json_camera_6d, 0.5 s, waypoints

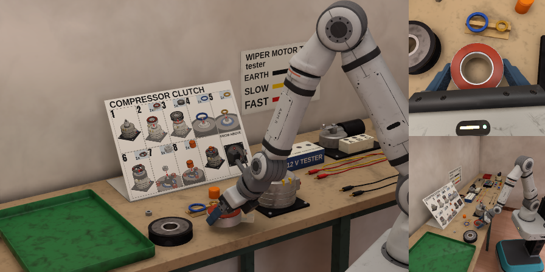R 51 201 1749, -45 58 68, 70 -25 67, 88. Base. Camera 781, -3 -95 -32
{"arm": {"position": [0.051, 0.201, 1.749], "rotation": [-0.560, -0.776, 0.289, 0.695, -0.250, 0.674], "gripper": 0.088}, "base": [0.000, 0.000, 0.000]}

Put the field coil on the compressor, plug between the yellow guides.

{"arm": {"position": [0.117, 0.043, 1.772], "rotation": [-0.227, -0.907, 0.354, 0.952, -0.130, 0.276], "gripper": 0.078}, "base": [0.000, 0.000, -0.001]}
